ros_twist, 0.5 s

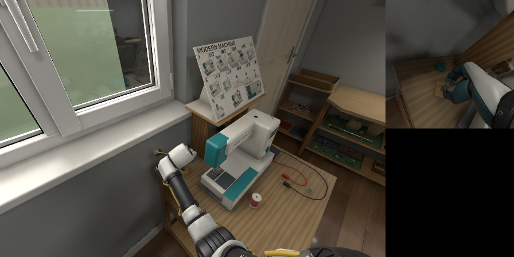R 577 -336 765, 4 -4 -100, 73 -68 5, 19, tips 15 29 124, 24 65 125, 6 63 125, -10 40 66, -21 39 60. Base. Head -33 34. Camera 101 -51 1415, 66 -45 -61, -54 -84 4

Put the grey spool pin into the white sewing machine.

twist: {linear: {x: 0.000, y: 0.000, z: 0.000}, angular: {x: 0.00, y: 0.00, z: 0.00}}
gripper: {position: 0.004}
thumb: {thumb_x: 0.000, thumb_y: 0.011, thumb_z: 0.000}
index: {index_x: 0.000, index_y: -0.012, index_z: 0.000}
middle: {middle_x: 0.000, middle_y: -0.015, middle_z: 0.000}
ring: {ring_x: 0.000, ring_y: 0.000, ring_z: 0.000}
little: {little_x: 0.000, little_y: 0.000, little_z: 0.000}
cmd_vel: {linear: {x: 0.000, y: 0.000}, angular: {z: 0.000}}
head: {pan: 0.00, tilt: 0.00}
